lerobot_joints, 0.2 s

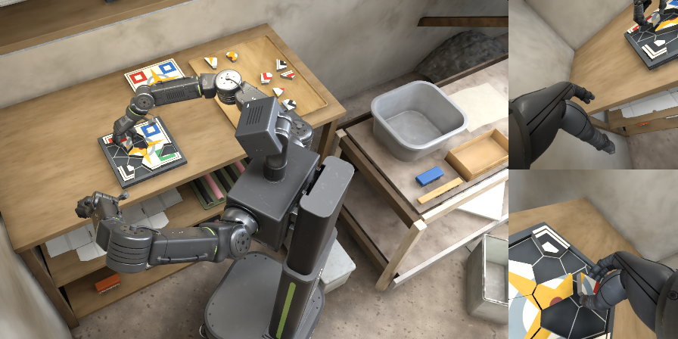R joints 91 21 -102 60 112 -46 -26, 654 -51 53, -1 0 -100, 55 84 -1, 29, tips 13 17 104, 20 57 105, 5 60 105, -8 35 47, -18 35 43. L joints -32 134 15 117 78 -25 58, 519 270 110, 0 -1 -100, -98 18 0, 79, tips 13 7 104, 20 -85 106, 5 -85 105, -8 -34 55, -18 -33 50. Torso joints 636. Base. Camera -242 790 1492, 25 -54 -80, -87 -48 6
{"right_j1.pos": 91.1, "right_j2.pos": 21.5, "right_j3.pos": -101.9, "right_j4.pos": 60.5, "right_j5.pos": 112.2, "right_j6.pos": -46.3, "right_j7.pos": -25.7, "right_grip.pos": 36, "right_thumb_x.pos": 12.9, "right_thumb_y.pos": 16.7, "right_thumb_z.pos": 104.3, "right_index_x.pos": 20.1, "right_index_y.pos": 56.9, "right_index_z.pos": 105.4, "right_middle_x.pos": 4.8, "right_middle_y.pos": 60.0, "right_middle_z.pos": 105.5, "right_ring_x.pos": -8.3, "right_ring_y.pos": 34.9, "right_ring_z.pos": 47.2, "right_little_x.pos": -18.0, "right_little_y.pos": 34.6, "right_little_z.pos": 42.8, "left_j1.pos": -32.0, "left_j2.pos": 134.3, "left_j3.pos": 15.0, "left_j4.pos": 116.7, "left_j5.pos": 78.3, "left_j6.pos": -24.9, "left_j7.pos": 57.7, "left_grip.pos": 98, "left_thumb_x.pos": 13.0, "left_thumb_y.pos": 6.9, "left_thumb_z.pos": 104.4, "left_index_x.pos": 19.7, "left_index_y.pos": -84.7, "left_index_z.pos": 105.6, "left_middle_x.pos": 5.5, "left_middle_y.pos": -84.9, "left_middle_z.pos": 105.4, "left_ring_x.pos": -8.2, "left_ring_y.pos": -33.9, "left_ring_z.pos": 55.5, "left_little_x.pos": -17.6, "left_little_y.pos": -33.3, "left_little_z.pos": 50.0, "t1.pos": 636.3, "forward.pos": 0.0, "left.pos": 0.0, "turn_left.pos": 0.0}

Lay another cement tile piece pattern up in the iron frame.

{"right_j1.pos": 90.8, "right_j2.pos": 21.3, "right_j3.pos": -101.6, "right_j4.pos": 60.2, "right_j5.pos": 112.1, "right_j6.pos": -46.0, "right_j7.pos": -26.5, "right_grip.pos": 18, "right_thumb_x.pos": 13.8, "right_thumb_y.pos": 32.4, "right_thumb_z.pos": 100.6, "right_index_x.pos": 19.2, "right_index_y.pos": 49.7, "right_index_z.pos": 103.5, "right_middle_x.pos": 4.6, "right_middle_y.pos": 52.0, "right_middle_z.pos": 103.2, "right_ring_x.pos": -8.8, "right_ring_y.pos": 34.4, "right_ring_z.pos": 47.7, "right_little_x.pos": -17.7, "right_little_y.pos": 34.7, "right_little_z.pos": 42.7, "left_j1.pos": -32.1, "left_j2.pos": 134.3, "left_j3.pos": 15.0, "left_j4.pos": 116.7, "left_j5.pos": 78.4, "left_j6.pos": -24.8, "left_j7.pos": 57.6, "left_grip.pos": 98, "left_thumb_x.pos": 12.9, "left_thumb_y.pos": 7.4, "left_thumb_z.pos": 104.3, "left_index_x.pos": 19.6, "left_index_y.pos": -83.8, "left_index_z.pos": 105.6, "left_middle_x.pos": 5.5, "left_middle_y.pos": -84.7, "left_middle_z.pos": 105.4, "left_ring_x.pos": -8.2, "left_ring_y.pos": -33.9, "left_ring_z.pos": 55.8, "left_little_x.pos": -18.2, "left_little_y.pos": -33.4, "left_little_z.pos": 49.3, "t1.pos": 636.3, "forward.pos": 0.0, "left.pos": 0.0, "turn_left.pos": 0.0}
